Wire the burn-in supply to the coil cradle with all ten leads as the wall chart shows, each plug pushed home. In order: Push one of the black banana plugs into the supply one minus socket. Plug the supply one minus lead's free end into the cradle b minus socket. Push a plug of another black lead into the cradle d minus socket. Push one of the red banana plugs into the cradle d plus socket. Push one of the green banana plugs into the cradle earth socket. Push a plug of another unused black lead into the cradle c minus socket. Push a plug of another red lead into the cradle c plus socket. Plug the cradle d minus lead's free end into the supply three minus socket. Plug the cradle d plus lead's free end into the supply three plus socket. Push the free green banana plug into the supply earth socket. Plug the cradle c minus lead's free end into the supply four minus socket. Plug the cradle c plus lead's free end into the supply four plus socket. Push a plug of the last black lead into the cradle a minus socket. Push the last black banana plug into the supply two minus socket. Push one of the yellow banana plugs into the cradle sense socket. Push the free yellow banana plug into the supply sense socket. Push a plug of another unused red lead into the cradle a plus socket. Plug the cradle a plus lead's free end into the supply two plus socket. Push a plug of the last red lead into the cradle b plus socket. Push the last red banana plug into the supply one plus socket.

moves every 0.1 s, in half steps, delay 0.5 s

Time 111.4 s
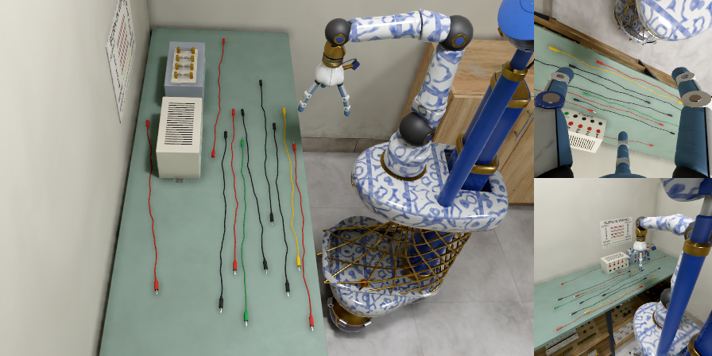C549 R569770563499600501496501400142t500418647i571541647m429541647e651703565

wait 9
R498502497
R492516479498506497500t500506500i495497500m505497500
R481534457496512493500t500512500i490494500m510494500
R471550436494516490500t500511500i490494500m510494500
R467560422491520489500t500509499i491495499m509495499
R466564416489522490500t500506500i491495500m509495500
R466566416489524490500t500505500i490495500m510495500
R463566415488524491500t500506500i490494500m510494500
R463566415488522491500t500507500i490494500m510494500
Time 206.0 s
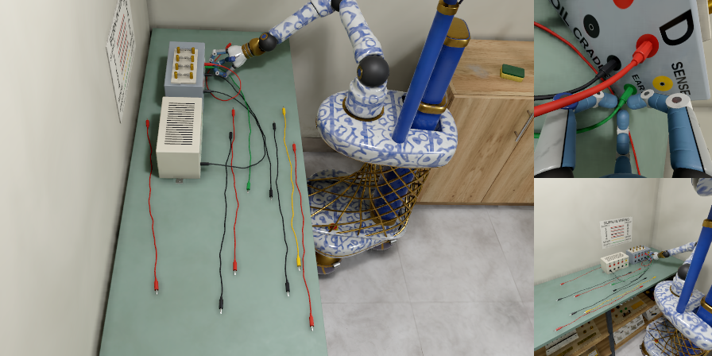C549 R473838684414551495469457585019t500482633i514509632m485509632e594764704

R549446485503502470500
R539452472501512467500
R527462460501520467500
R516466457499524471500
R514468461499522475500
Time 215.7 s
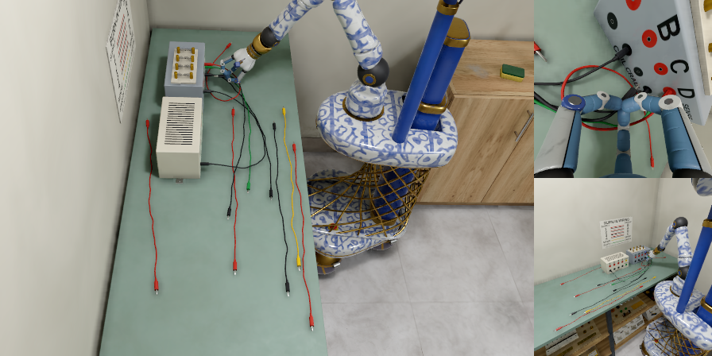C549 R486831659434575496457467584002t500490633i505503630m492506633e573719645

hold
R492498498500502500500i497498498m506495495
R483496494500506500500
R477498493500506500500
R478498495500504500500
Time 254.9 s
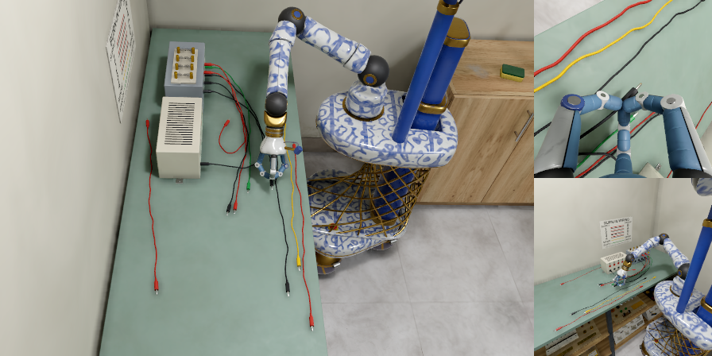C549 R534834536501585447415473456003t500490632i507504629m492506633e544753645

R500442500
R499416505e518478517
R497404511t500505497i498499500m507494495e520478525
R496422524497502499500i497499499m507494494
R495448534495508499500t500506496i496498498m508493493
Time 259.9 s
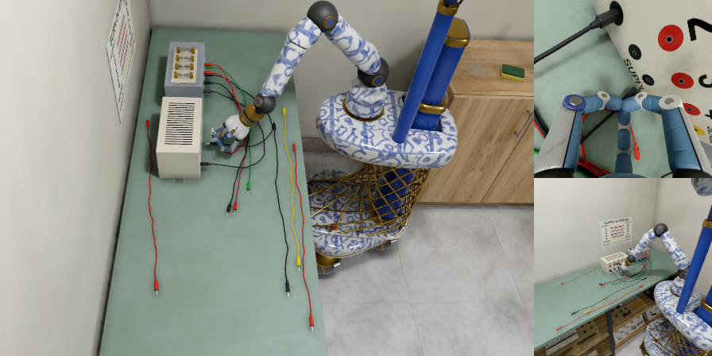C549 R486839576438579497455469584001t500491633i506503630m493506634e564726610

R497498499499502498500
R488498503500506496500
R479500503499510494500
R478500502500508496500
R482500501
R490500499
hold
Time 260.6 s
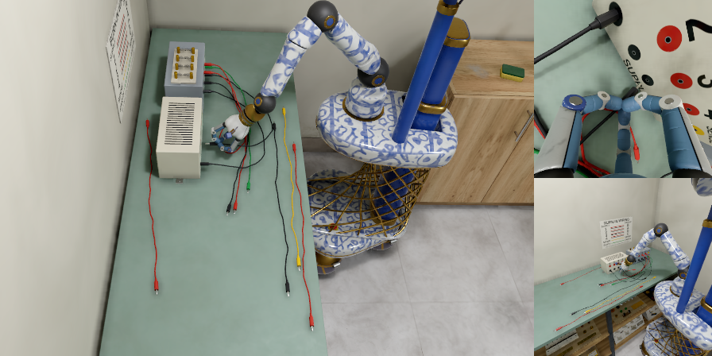C549 R486838575439579497456469584001t500491633i506503630m493506634e564726610

Rt500506496i497499498
Ri496498498m508493493
R498498501500500504500t500509494i494497496m511492491
R499500505500500516500t500513491i489494491m516489485
R499502505501496529500t500516488i485492487m520487480
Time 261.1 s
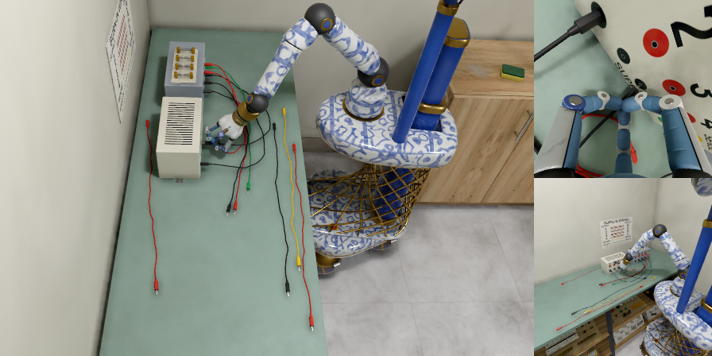C549 R481839576441581499459471586001t500491633i506503630m493506634e562728609

R499502503501494537500t500514489i487493489m518487482
R498500501498494539500t500512492i490494492m515489486
R496500500497494537500
R493500500497494530500t500513490i488493490m517488484
R487500498499498517500t500515489i487493488m519487482
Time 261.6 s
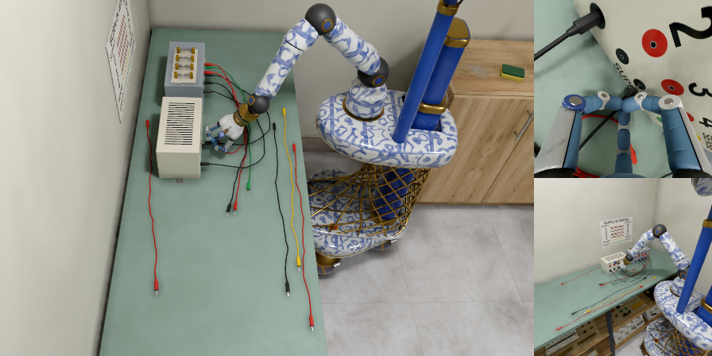C549 R481839576437578500460468586001t500491633i506503630m493506634e563728608

R483498499500500507500t500516487i485492486m521486479
R477498500
R473498502
R475498501
hold
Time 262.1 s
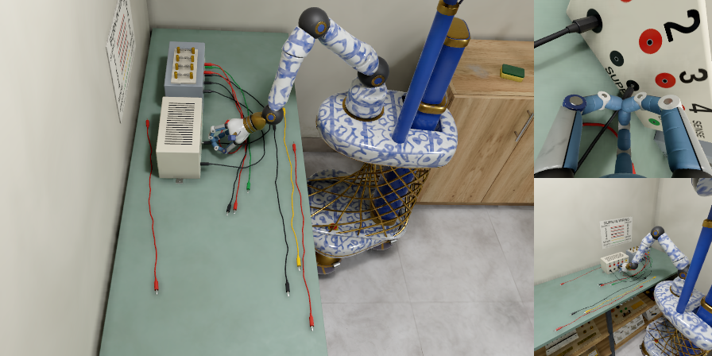C549 R480838576416555495467458585000t500491633i505503630m493506634e558732610

hold
R495498503t500514489i488493489m519487482
R507498503t500505494i497498495m508493490
R508500505t500494498i507505501m496501497
R507500503t500491500i511507503m491504499
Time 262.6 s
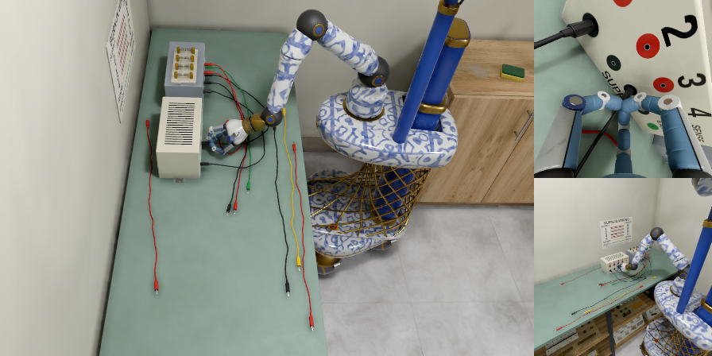C549 R478838576415553494468458585001t500491633i505503630m492506634e556734609

Rt500490501m490504500
Rt500494501m493503501
Rt500498500
hold
R508490502500500496500t500496500i505503500m496502500
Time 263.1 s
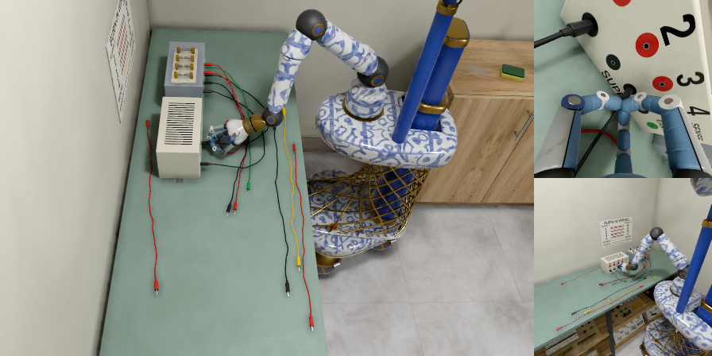C549 R479838576415552494469458585002t500489632i506503629m492506632e557734609

R523472503502500487500t500490501i509505500m492505500
R538456505501500478500t500487502i513508503m488508503
R549448508502500473500t500487507i515509510m485509510
R545448513502508476500t500484513i516509513m485509513
R531456516503522486500t500487511i512506510m488506510
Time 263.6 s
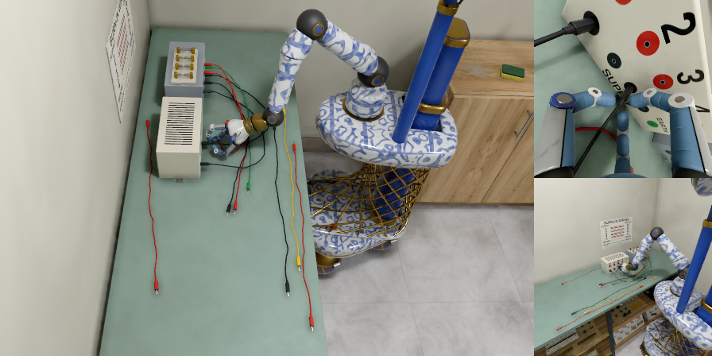C549 R479838576415552494469458585023t500480633i516509633m483510632e557734609

R520464521506534494500m494503505
R515470526507538496500t500497501
R515476533507540496500
R515488537507540496500
R509502539509538495500
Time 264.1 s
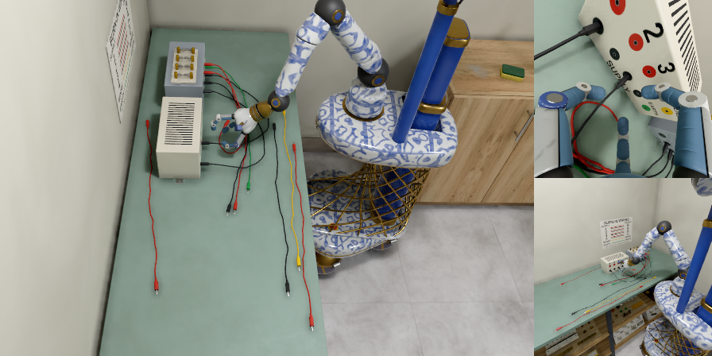C549 R489828578425566497464462585062t500462641i534520642m466520642e571720611

R507514538509538495500
R504520537507540496500
R501522537507540496500
R499524538506538494500
R501526537506538494500
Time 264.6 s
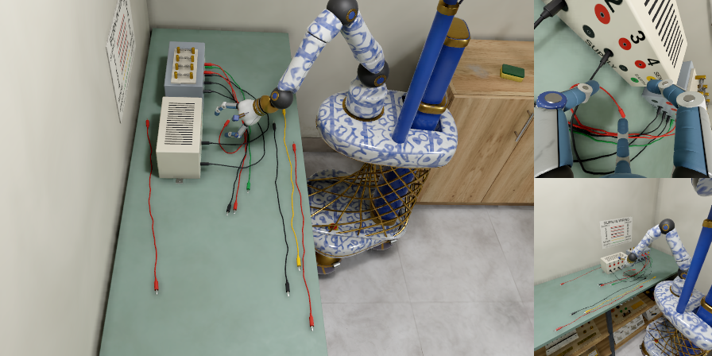C549 R493821587431568524491459591077t500454646i541523647m460523647e578717607

R501524537504538495500
R500522535504536495500
R500516528504526495500
R501508513
R499502503500504500500
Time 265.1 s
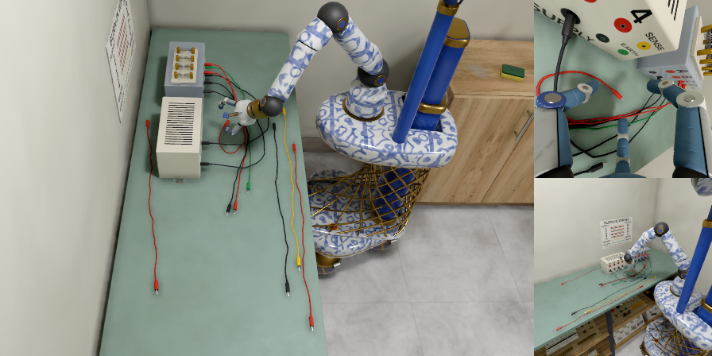C549 R495826597447569549520454586077t500454646i541523647m460523647e570723603

R500500500
hold
R497508507
R489526521
R485536525502500499500
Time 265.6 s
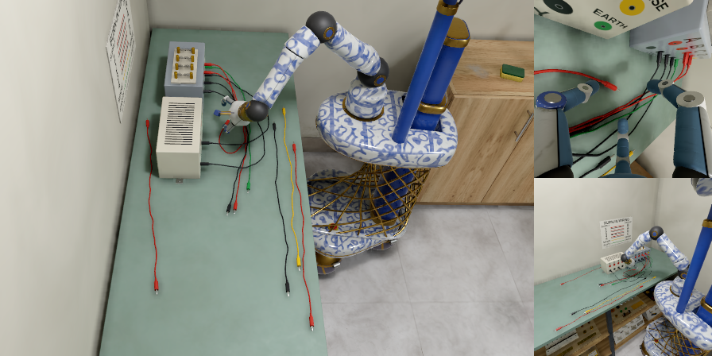C549 R496831606464569563540450577077t500454646i541523647m460523647e563730601

R487534522
R493528511
R499524505
R500516500
R501512502t500498501
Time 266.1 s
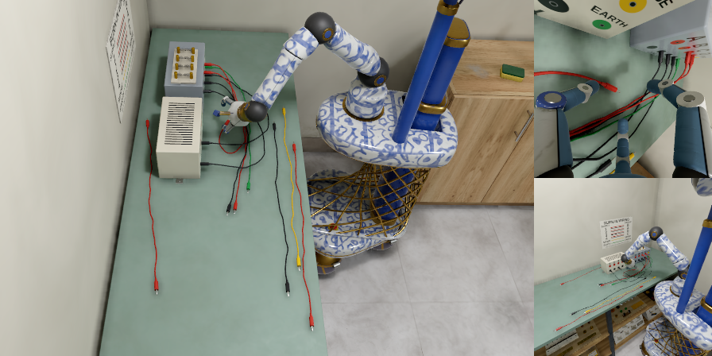C549 R494834608465569564540450577077t500454646i541523647m460523647e560733602

hold
Rt500495502
Rt500494502
R502508511503492498500t500493502
R503508521503476498500t500492501
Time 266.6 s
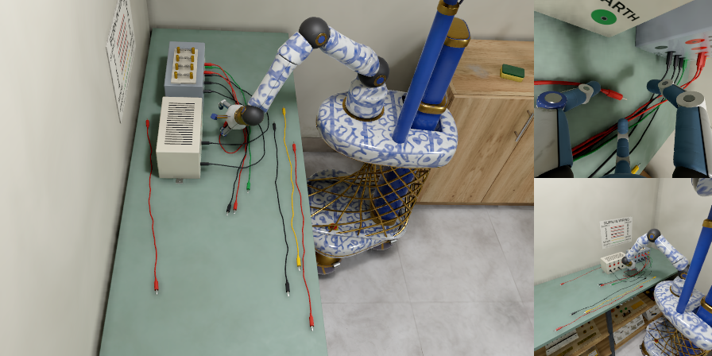C549 R492840610464568564541450577075t500456646i541523647m460523647e558735601

R506510529503466498500t500492501
R506512534505464497500
R505512532505462497500t500495501
R506514534504462495500t500496501
R507514535506462494500
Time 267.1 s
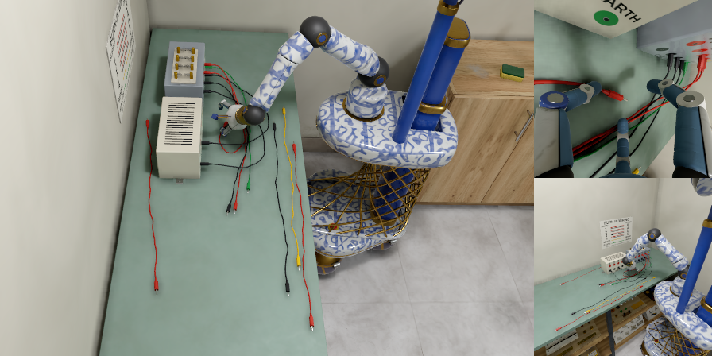C549 R492840610460569561537451579075t500456647i541523647m460523647e559734601

R507516535507462496500t500497501
R506516534507462496500t500498501
R507516535507462496500
R508508528507470496500
R506490517507482496500
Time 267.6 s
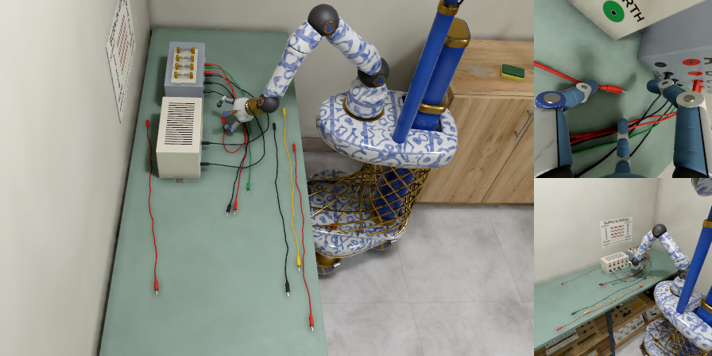C549 R492839616442568544509452587078t500452647i541523647m460523647e564727606

R502472508
R502456503t500498500
R501460502t500502499
R500480500t500503499
hold
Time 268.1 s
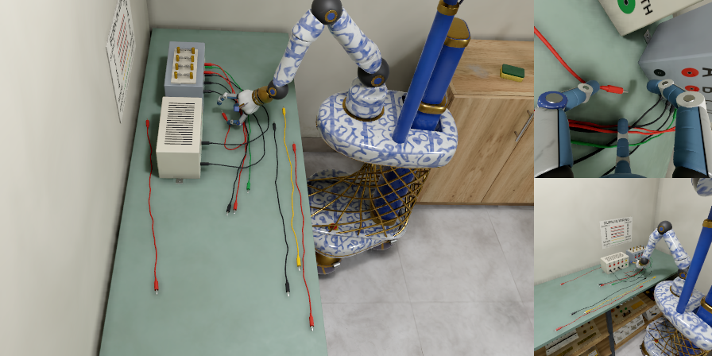C549 R493839622432568525483452586077t500454647i541523647m460523647e567722616

hold
hold
hold
hold
hold
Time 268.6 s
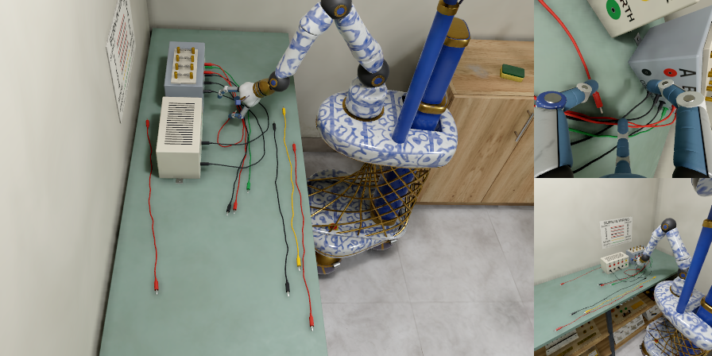C549 R493832622432569526481450584078t500453647i541523647m460523647e574717616

R499500503
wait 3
R513480499t500506497i495498496m505497496
R528456500t500510492i490495490m510494490
R542434503t500512489i489494488m511494488
R547424504t500512489i490494490m510494490
R543432502t500509494i491495495m509495495
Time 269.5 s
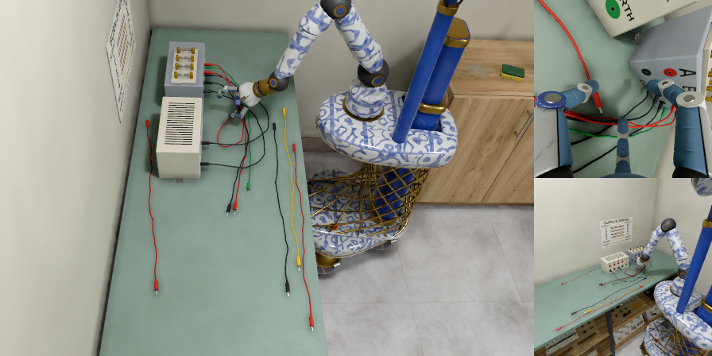C549 R493832623432568526481449584078t500453647i541523647m460523647e574717616

R533448501i491495498m509495498
R516472500t500503499i495497499m505497499
Rt500503499i495497499m505497499
R498500501500500500500t500505500i495497500m504498500
Rt500506500i496498500
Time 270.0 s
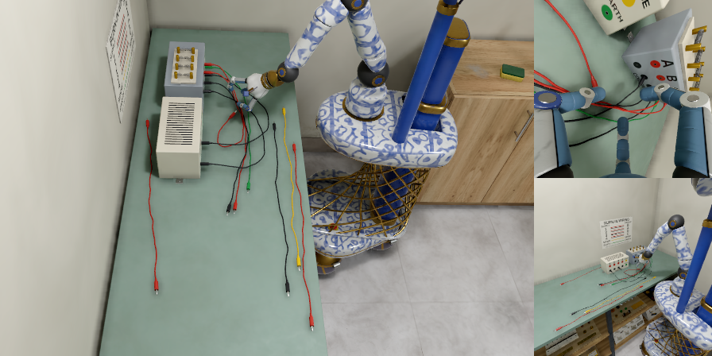C549 R501819623432568526481449584049t500467635i528516635m472516635e588709618

hold
Rt500504500
R499500498500498500500t500502498i496497497m505497497
R493500488503490498500t500500499i499499499m501499499
R481502469506476494500t500501500i501500500m499500500
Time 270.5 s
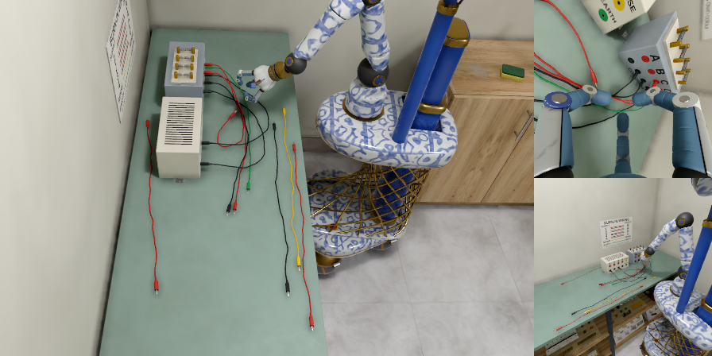C549 R505812623432568526481449584030t500475633i519511633m482511633e598706620

R469502449511458491500
R461504428517440490500t500501501
R460506410525422487500
R460508395532406488500
R468510389538390489500
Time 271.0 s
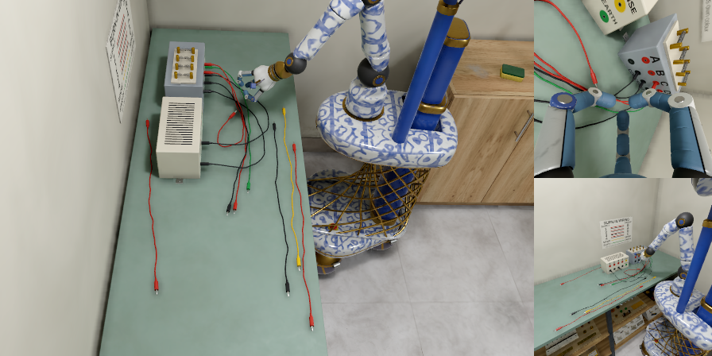C549 R505812622431568524478449583020t500480632i515508631m486508631e597706620

R480512389543378490500
R495516398549368492500e453520500
R510520412551358492500e451524497
R520526437551350495500e449528496
R527528472551348495500
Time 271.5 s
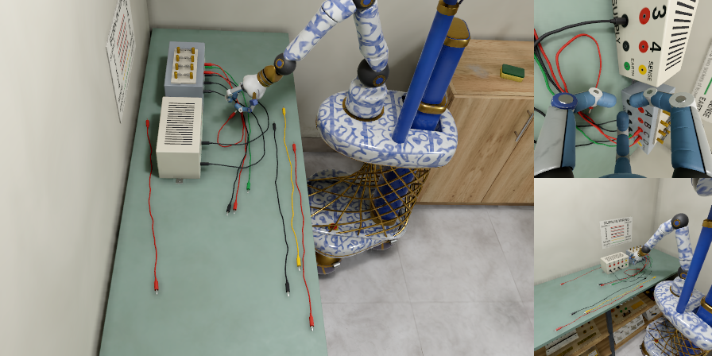C549 R495814601433574498433440544022t500481633i517509632m483509632e591708617

R530528503551350492500
R528524535549354489500
R520516560546362484500e450538495
R511506580543372479500e455538492
R504496591543382474500
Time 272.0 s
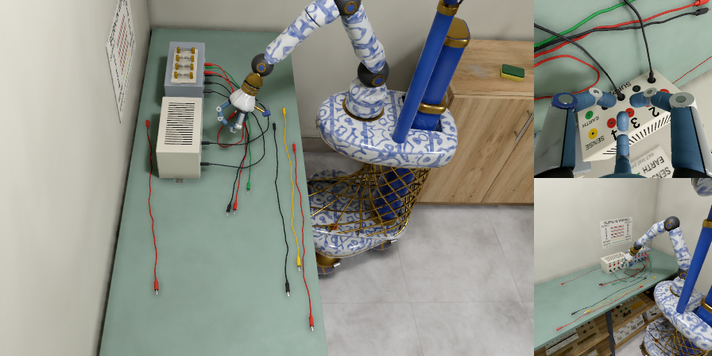C549 R497821575469589468457457421022t500481633i517509632m483509632e576716615

R497484595540396469500
R492476591536414467500
R491472582532428467500
R491470571526442470500
R492470556522458475500
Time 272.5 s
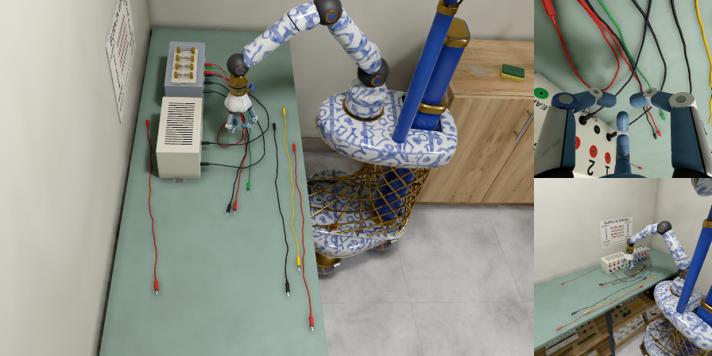C549 R503826587506600493559491420022t500481633i517509632m483509632e566723615

R494476544518470480500
R496484528511482487500
R498492513505492492500e491506505
Re494504506
hold
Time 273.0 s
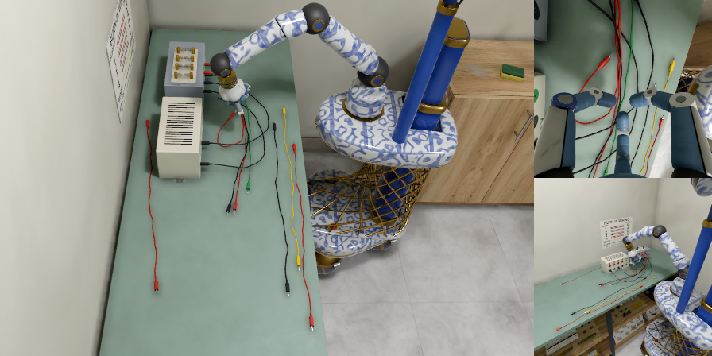C549 R502820610524591534596483479022t500481633i517509632m483509632e558731614

hold
R498502501
R490520499
R480542498
R468564498
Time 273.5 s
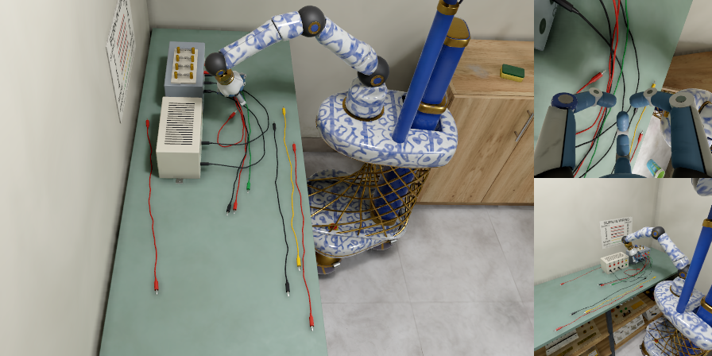C549 R501816617528585545596473492022t500481633i517509632m483509632e555734614

R464574498501500502500
R468568498
R476552498
R486528499
R496510500
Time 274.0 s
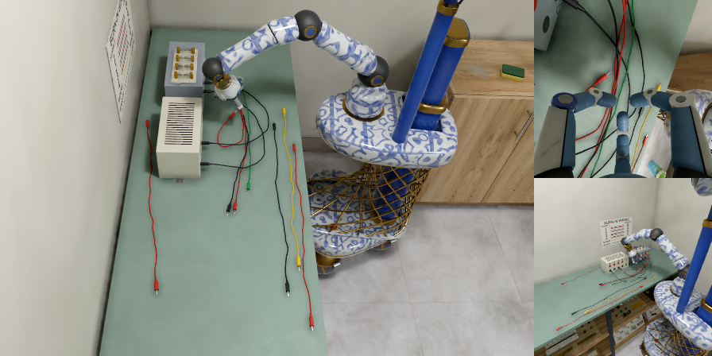C549 R498822617528585545596473492022t500481633i517509632m483509632e553737614

hold
hold
R507520508t500503500i498499500m502499500
R514542515t500501500i499500500m501500500
R514546515500498500500t500503498i496498498m504498498
